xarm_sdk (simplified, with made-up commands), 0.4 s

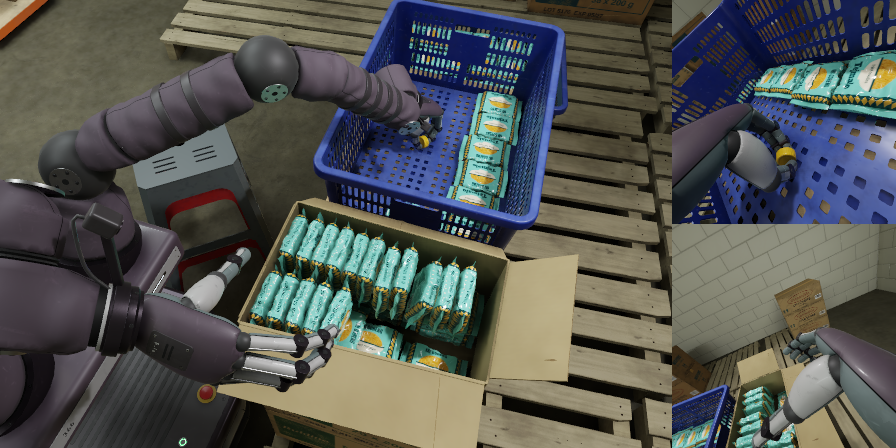R 514 18 1048, 35 77 -53, 90 -43 -4, 114, tips 15 -24 137, 21 109 141, 4 109 141, -13 110 136, -28 111 118. L 556 719 607, 0 0 -100, -54 -84 1, 6, tips 16 -33 138, 21 -52 140, 4 -56 141, -12 -49 136, -27 -51 121. Camera 654 -202 1538, -19 54 -82, 94 33 0
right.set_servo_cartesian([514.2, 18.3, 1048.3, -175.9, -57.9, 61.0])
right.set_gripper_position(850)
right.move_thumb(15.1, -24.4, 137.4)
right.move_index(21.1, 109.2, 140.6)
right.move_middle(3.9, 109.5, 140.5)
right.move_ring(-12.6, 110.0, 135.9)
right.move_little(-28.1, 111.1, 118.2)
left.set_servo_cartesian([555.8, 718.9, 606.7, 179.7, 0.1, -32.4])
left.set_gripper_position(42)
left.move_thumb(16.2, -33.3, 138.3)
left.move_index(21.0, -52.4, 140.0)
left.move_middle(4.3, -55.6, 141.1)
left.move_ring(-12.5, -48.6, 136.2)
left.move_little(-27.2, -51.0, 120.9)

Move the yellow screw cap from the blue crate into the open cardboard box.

right.set_servo_cartesian([514.4, 18.5, 1048.2, -175.9, -57.9, 61.0])
left.set_servo_cartesian([556.0, 718.3, 613.5, 179.7, 0.1, -32.4])
left.set_gripper_position(0)
left.move_thumb(16.5, -43.7, 135.6)
left.move_index(20.0, -45.9, 137.9)
left.move_middle(4.3, -49.3, 139.0)
left.move_ring(-12.5, -47.4, 136.2)
left.move_little(-27.2, -50.0, 120.9)
